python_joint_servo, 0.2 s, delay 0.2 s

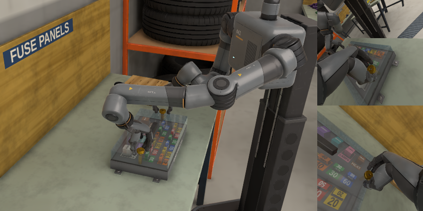R joints -3 18 -45 125 -26 -100 71, 419 -124 100, 0 0 -100, 86 -51 0, 36, tips 16 19 124, 26 72 125, 6 72 125, -13 40 67. L joints 64 26 -54 47 95 -107 -123, 590 157 104, 0 1 -100, 91 43 0, 34, tips 17 -22 124, 26 -72 125, 6 -72 125, -13 -40 66. Torso joints 753. Base. Camera 883 1236 872, -28 -84 -46, -96 28 5
right.servo_j([-0.055, 0.322, -0.793, 2.182, -0.451, -1.745, 1.242])
right.gripper.move(0.036)
right.move_thumb(0.016, 0.019, 0.124)
right.move_index(0.026, 0.072, 0.125)
right.move_middle(0.006, 0.072, 0.125)
right.move_ring(-0.013, 0.040, 0.067)
left.servo_j([1.124, 0.458, -0.936, 0.817, 1.664, -1.870, -2.153])
left.gripper.move(0.034)
left.move_thumb(0.017, -0.022, 0.124)
left.move_index(0.026, -0.072, 0.125)
left.move_middle(0.006, -0.072, 0.125)
left.move_ring(-0.013, -0.040, 0.066)
torso.move(0.753)
base.move(0.000, 0.000, 0.000)

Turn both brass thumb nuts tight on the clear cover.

right.servo_j([-0.076, 0.722, -0.690, 2.374, 0.099, -1.258, 0.658])
right.gripper.move(0.034)
right.move_thumb(0.016, 0.020, 0.124)
left.servo_j([0.860, 0.742, -0.781, 1.309, 1.710, -1.431, -1.349])
left.move_thumb(0.017, -0.021, 0.124)
left.move_index(0.025, -0.072, 0.125)
left.move_middle(0.006, -0.073, 0.124)
left.move_ring(-0.013, -0.040, 0.067)
torso.move(0.755)
